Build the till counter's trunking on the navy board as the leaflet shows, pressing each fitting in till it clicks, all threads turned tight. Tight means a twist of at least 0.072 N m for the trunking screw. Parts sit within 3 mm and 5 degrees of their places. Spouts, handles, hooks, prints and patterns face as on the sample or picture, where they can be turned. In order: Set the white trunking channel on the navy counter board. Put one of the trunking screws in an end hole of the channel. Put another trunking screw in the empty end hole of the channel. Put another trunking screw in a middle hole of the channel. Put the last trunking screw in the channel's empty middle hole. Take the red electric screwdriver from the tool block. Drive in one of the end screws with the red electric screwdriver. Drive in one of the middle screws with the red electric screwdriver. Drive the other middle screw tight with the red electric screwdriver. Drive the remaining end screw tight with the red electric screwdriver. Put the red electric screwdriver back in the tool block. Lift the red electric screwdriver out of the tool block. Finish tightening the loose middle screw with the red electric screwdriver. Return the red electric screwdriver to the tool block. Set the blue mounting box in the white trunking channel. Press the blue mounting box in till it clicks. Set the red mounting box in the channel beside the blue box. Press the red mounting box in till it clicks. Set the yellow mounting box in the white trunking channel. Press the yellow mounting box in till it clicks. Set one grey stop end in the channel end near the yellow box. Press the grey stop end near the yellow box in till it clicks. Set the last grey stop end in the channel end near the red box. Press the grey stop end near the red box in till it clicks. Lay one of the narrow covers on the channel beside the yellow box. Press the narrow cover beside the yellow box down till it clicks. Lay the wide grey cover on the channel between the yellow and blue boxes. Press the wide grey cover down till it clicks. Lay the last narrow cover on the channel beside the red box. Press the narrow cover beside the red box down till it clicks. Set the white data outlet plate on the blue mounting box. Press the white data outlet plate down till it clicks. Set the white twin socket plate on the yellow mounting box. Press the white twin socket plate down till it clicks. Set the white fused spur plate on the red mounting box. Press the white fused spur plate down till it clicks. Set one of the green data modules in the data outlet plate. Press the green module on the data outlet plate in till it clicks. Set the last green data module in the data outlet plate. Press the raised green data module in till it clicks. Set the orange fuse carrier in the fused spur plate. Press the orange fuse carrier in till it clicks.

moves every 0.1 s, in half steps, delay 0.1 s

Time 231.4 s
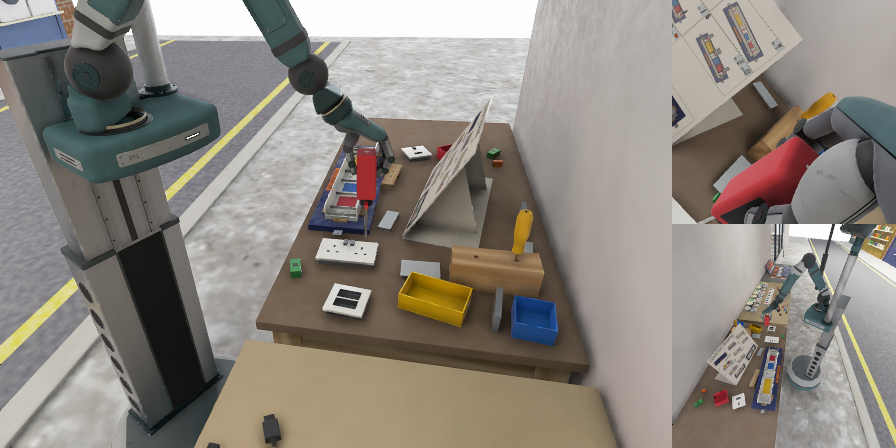C533 R511607468500600502600501496036t518520624i524570626m507571625e434480465

R500498504500500500500 B499500545
B499500555
B499500563
R500500500 B498500570
B498500575
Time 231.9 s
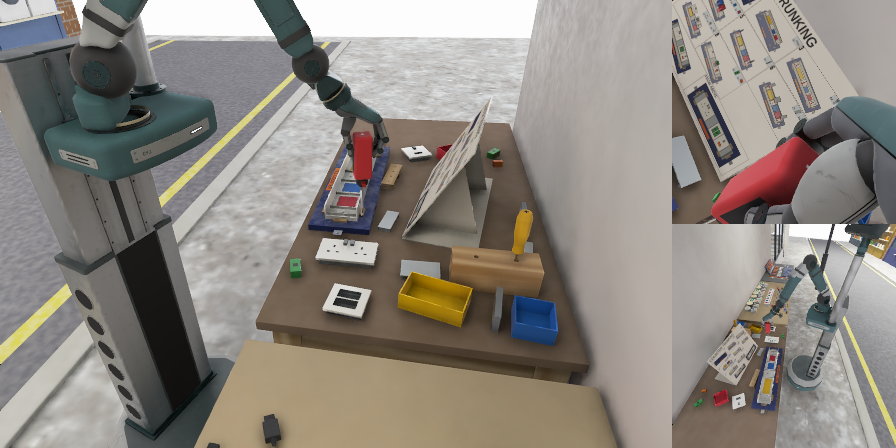C533 R510607495499600502599501515036t518520624i524570626m507571625e434480476

B498500576
B499500576
R500498500 B499500573
B499500567
B498500560
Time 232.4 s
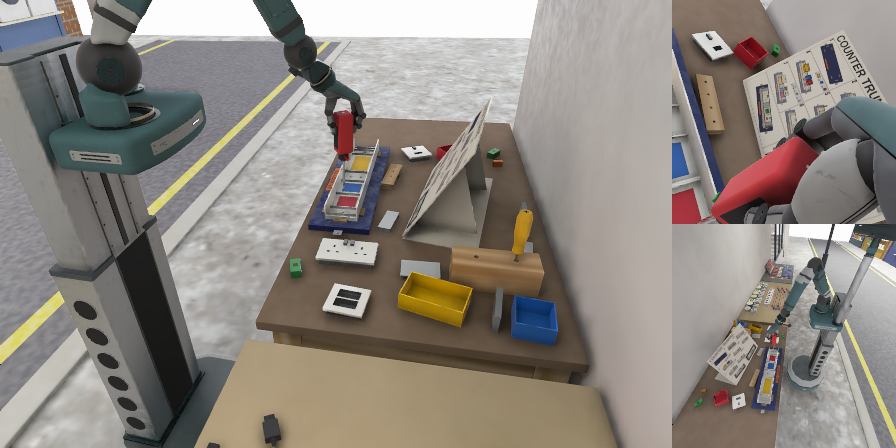C533 R499607533499600501591501542036t518520624i524570626m507571625e431480494

R498498499t503541484 B498500551
R499498497 B499500540
B500500527
B500500513
R501500498
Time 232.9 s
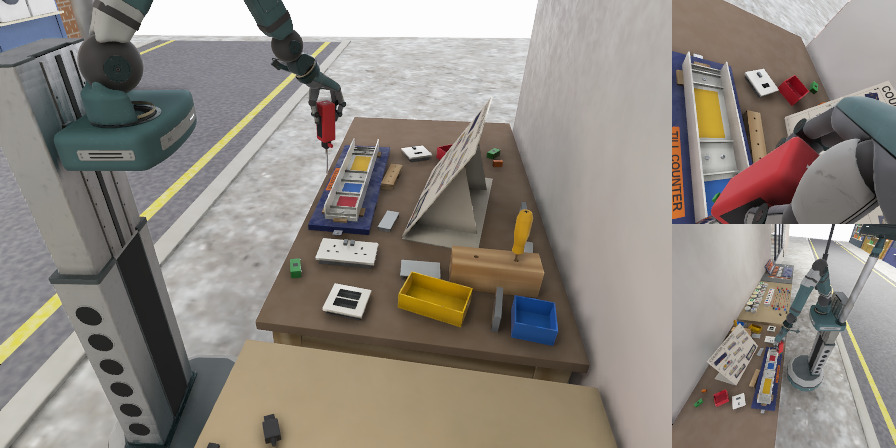C533 R488606551499600501583501555036t518520624i524570626m507571625e427480504

hold
hold
R500498500
hold
hold
R514498483500506500500
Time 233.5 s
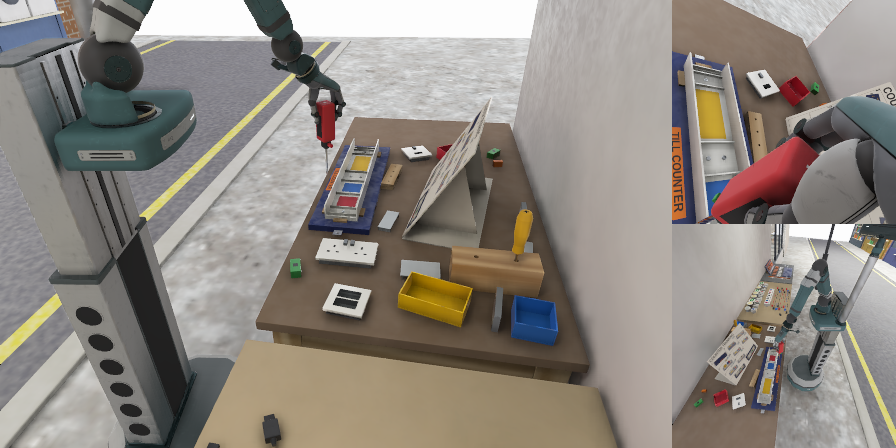C533 R488607551499600501583501555036t518520624i524570626m507571625e427480504

R530498463500510500500
R548498444500516500500
R561496428500520500500
R567496421500522500500
R568498419500522500500
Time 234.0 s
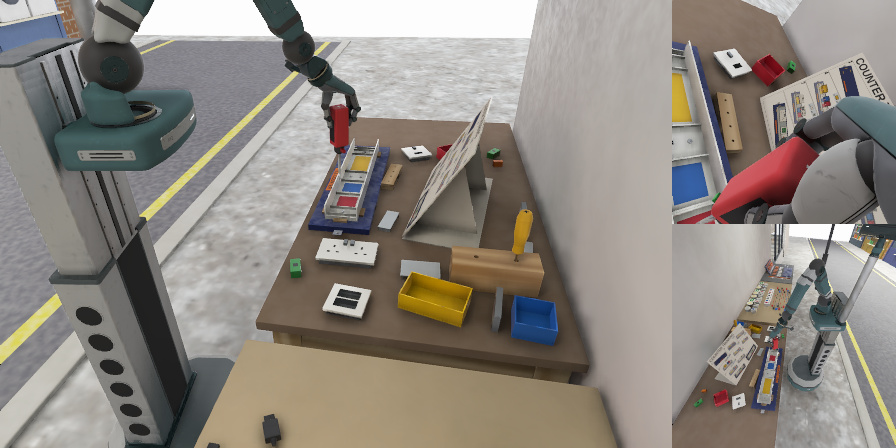C533 R499606539499600501590501544036t518520624i524570626m507571625e430481500

R568498419500522500500
R568496416498520499500
R566496412498520499500
R562498411500520500500
R556496409500520500500t502541484
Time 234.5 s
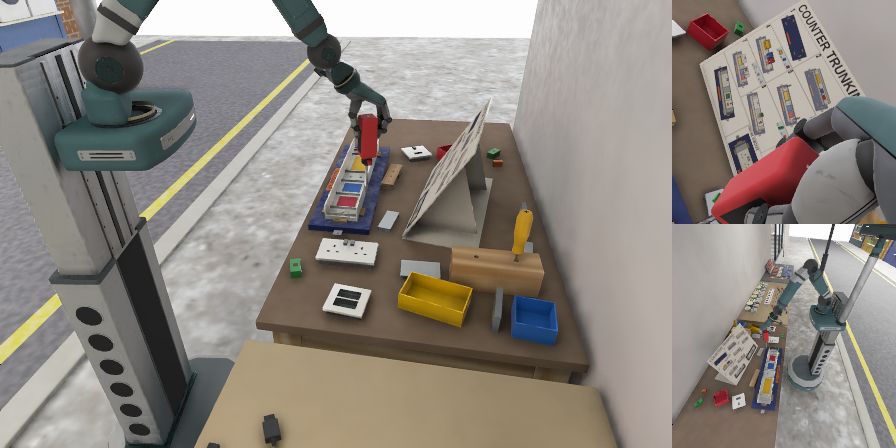C533 R519606515499600501597501523036t518520624i524570626m507571625e439484490

R550496404500520500500
R541496399500520497500
R535496397500520497500
R532496397500520500500
R531498396500520500500
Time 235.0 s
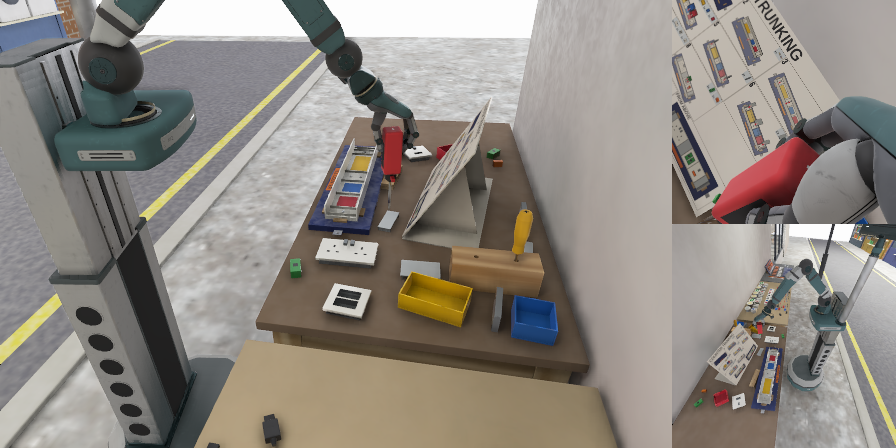C533 R529605492500600502600500506036t517520624i524570626m507571625e442486482

R529498397500520500500
R529496397500520500500
R534496398500518500500
R540498401498516499500
R557498415498514499500
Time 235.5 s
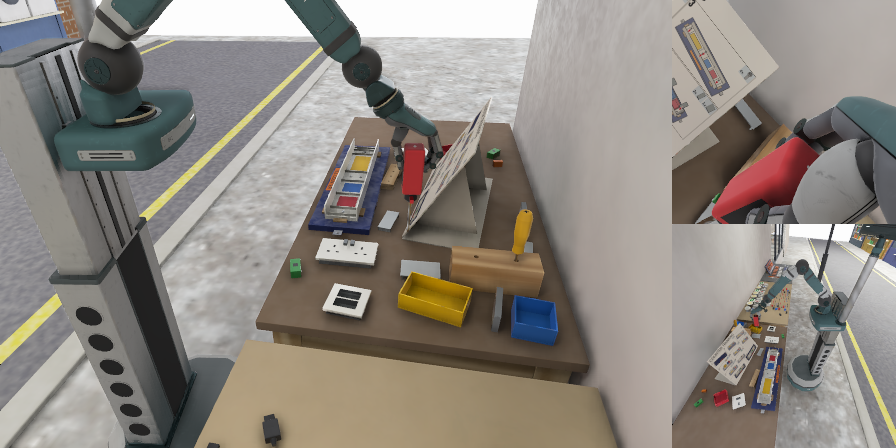C533 R537605466499600502599501488036t517520624i524570626m507571625e446489471

R574498431500510500500
R589498454
R595498472
R592498482
R580498488500500497500
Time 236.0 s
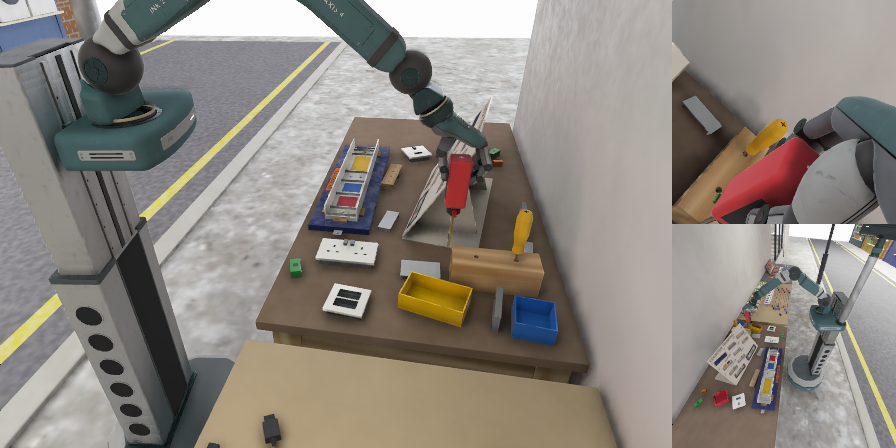C533 R559605452499600502598502482036t517520624i524570626m507571625e456502465

R562498491
R543498494
R524498499
R507498501
hold
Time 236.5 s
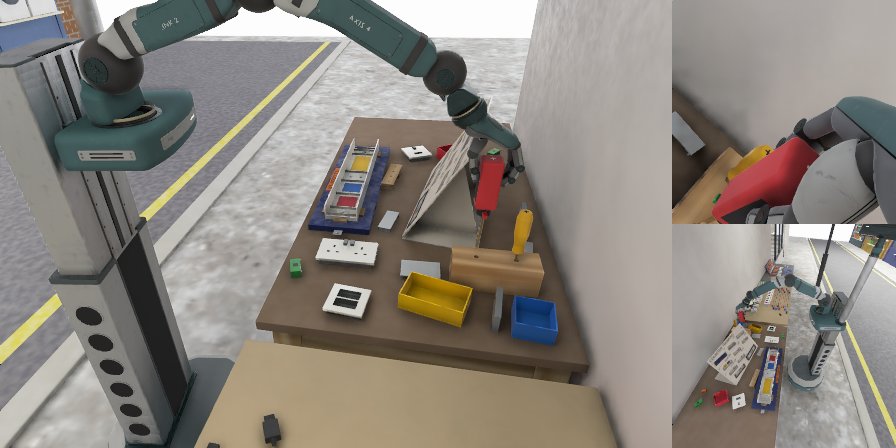C533 R572605450499600502598501482036t517520624i524570626m507571625e463515464

hold
hold
R500504500
R502508501498498499500
R502510501498496499500
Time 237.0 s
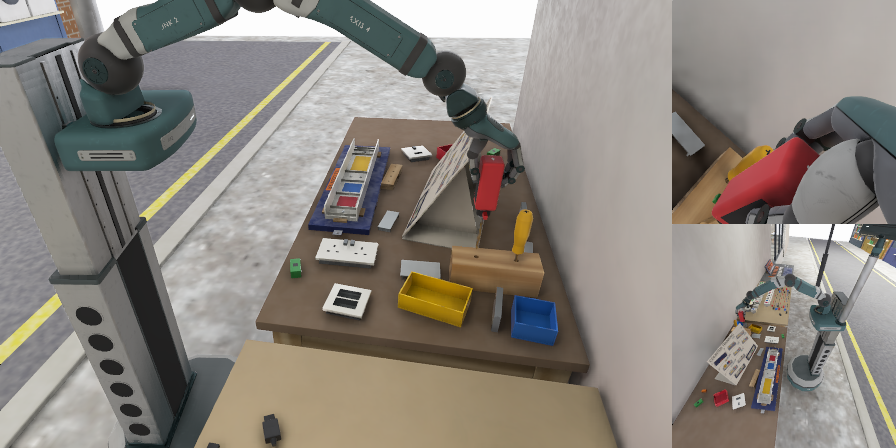C533 R572605450500600501598500482036t517520624i524570626m507571625e463515464

R500510500
R500510500498498499500t505541484
R500510500
R500510500
R500510500
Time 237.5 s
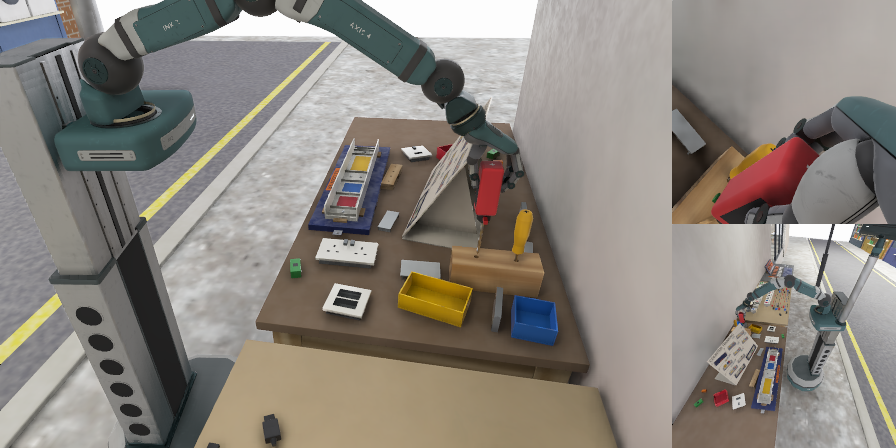C533 R572608450501600500599499484036t518520624i524570626m507571625e464517464

R500508500
R500508500
R498510499
R498510499
R500510500
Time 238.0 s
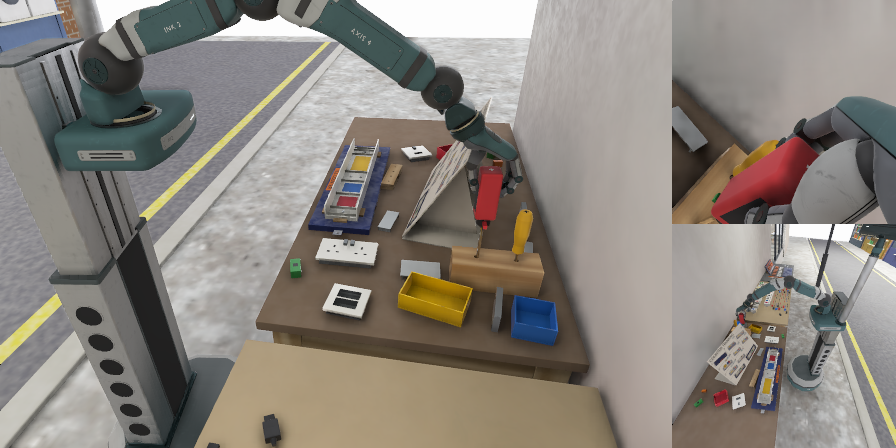C533 R572611450501600500599499484036t518520624i524570626m507571625e465519463

R500508500
R500506500
hold
R500498500
hold
hold
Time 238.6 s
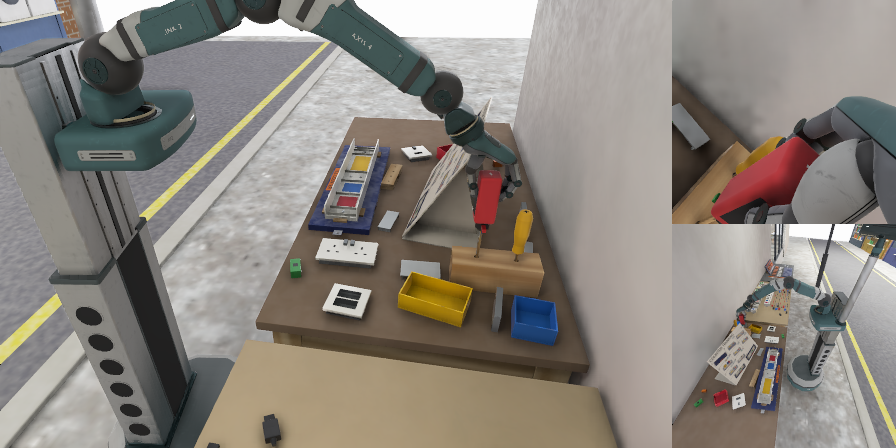C533 R572613450501600500599499484036t518520624i524570626m507571625e465520463

hold
R500510500
R500524500
R500532500
R500534500
R500532500
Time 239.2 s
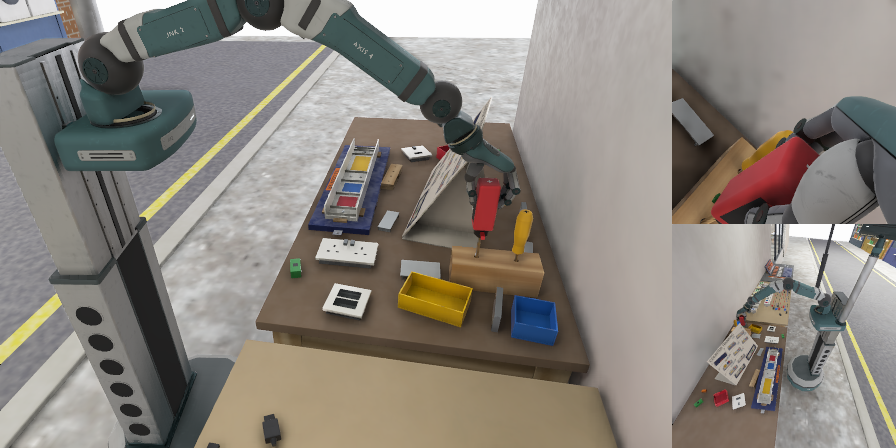C533 R572618450501600500599499484036t518520624i524570626m507571625e466523463

R498532499
R500528500
R500520500
R499510502
hold
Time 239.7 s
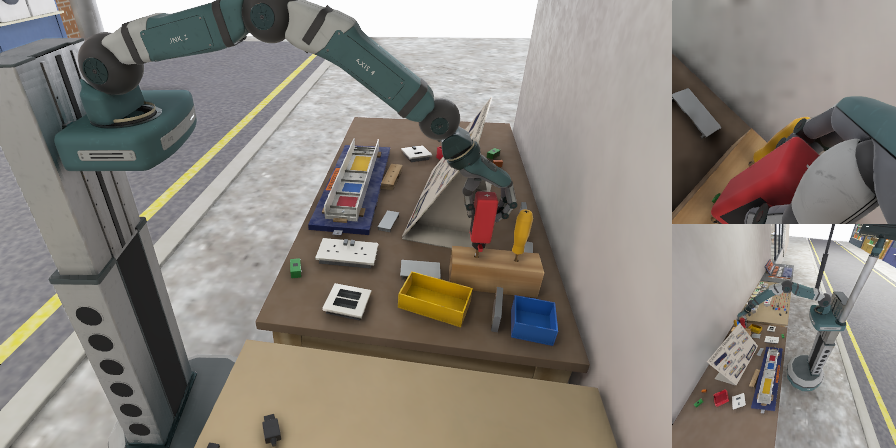C533 R572626450501600500599499484036t518520624i524570626m507571625e468528463

hold
hold
R501500498t502532490i498484495m499485494
Rt500511498i499494499m499495499
R500500500t500499500i500501500m500501500
Rt500497500i500503500m500503500
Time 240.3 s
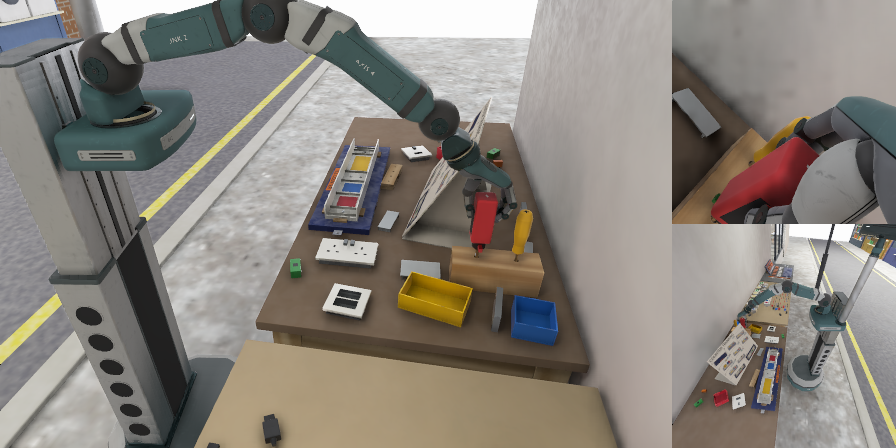C533 R572626450501600500599499484037t517519624i524571626m507571626e468528463

Rt500496500i500505500m500505500
Rt499486499i500516499m500516499
Rt498488500i500514500m500513500
Rt498493500i500508500
Rt499499500m500501500
